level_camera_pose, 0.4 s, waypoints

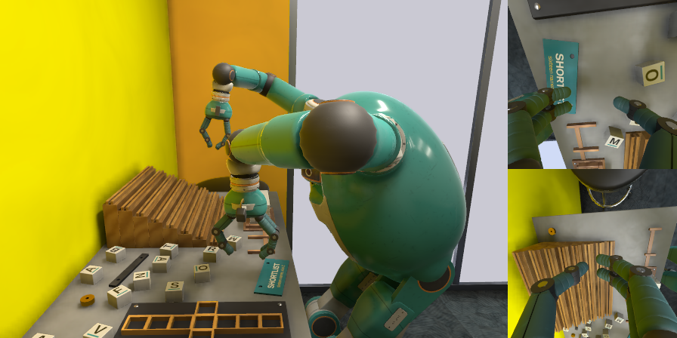R -137 213 1204, -16 99 0, 99 16 1, 11, tips 0 -15 145, 12 13 146, -12 14 146. L -19 365 706, 1 100 1, -99 1 14, 57, tips 0 37 136, 12 -37 137, -12 -36 137. Base. Camera 414, 0 24 97, 100 1 0
R466553551484599500599516501011t500500500i500500500m500500500 L495591427501600501401501514057t500500500i500500500m500500500 B500500500

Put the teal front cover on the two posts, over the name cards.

R467553551483599500599517501011t500501500i500499500 L496591427501600501401501514057 B449503500
